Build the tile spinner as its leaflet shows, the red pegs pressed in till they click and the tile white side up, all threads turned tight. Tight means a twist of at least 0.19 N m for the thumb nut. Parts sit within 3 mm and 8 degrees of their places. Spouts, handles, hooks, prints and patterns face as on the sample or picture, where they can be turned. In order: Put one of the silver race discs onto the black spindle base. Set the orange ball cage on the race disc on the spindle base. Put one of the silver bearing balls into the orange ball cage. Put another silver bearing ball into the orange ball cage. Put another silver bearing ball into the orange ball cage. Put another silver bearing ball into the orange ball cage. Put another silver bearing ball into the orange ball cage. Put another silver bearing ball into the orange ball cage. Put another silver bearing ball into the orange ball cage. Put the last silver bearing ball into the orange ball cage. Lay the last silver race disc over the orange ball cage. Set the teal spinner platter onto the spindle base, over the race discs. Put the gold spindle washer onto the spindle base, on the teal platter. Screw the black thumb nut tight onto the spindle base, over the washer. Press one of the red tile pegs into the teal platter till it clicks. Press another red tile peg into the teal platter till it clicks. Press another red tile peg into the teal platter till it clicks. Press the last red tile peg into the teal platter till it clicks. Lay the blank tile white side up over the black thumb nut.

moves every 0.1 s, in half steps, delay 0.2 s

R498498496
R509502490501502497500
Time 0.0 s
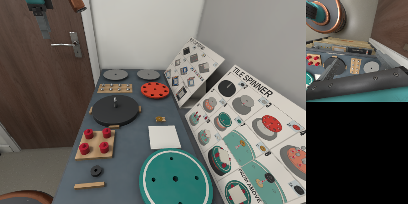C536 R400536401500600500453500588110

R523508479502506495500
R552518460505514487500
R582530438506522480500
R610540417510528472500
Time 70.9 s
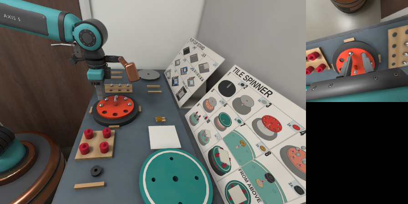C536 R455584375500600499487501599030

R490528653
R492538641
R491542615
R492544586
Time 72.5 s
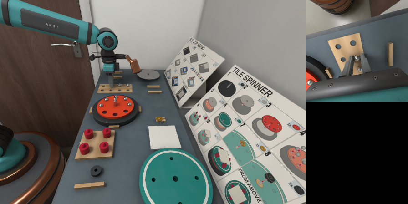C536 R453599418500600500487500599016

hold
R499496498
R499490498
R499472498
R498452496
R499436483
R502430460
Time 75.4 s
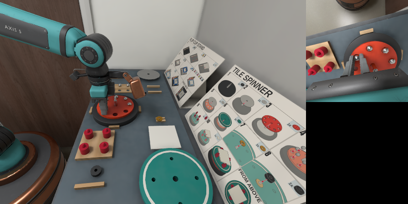C536 R461592356500600500487500599017

hold
hold
R496492500
R496484502
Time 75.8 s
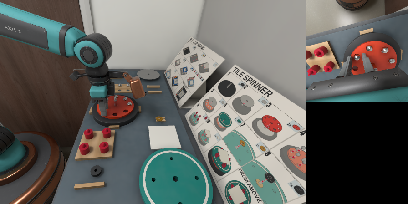C536 R461592356500600500487500599030

R497470503
R498460520
R500454544
R501460578
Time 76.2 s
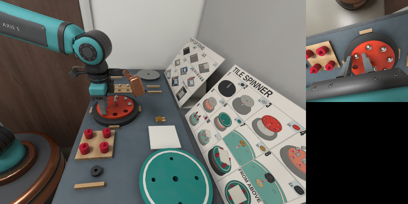C536 R461588357500600500487500599030

R502472610
R503490636
R503502652
R503514656500500500500
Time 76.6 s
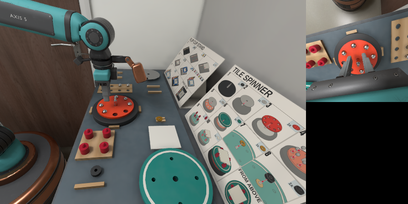C536 R462583374500600500487500599030

R503522656
R503530647
R502536634
R500538611
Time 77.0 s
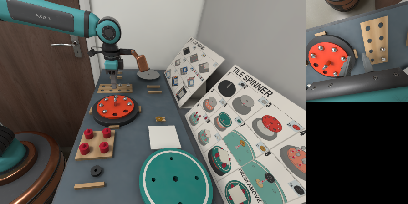C536 R463587401500600499487501599030

R501540582
R501540552
R499536527
R499530512
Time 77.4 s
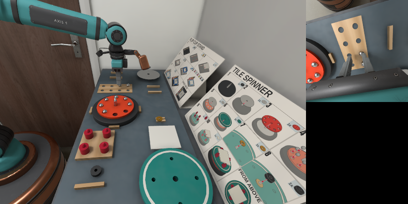C536 R463594417500600499487501599030

R499520503
R498510501
hold
hold
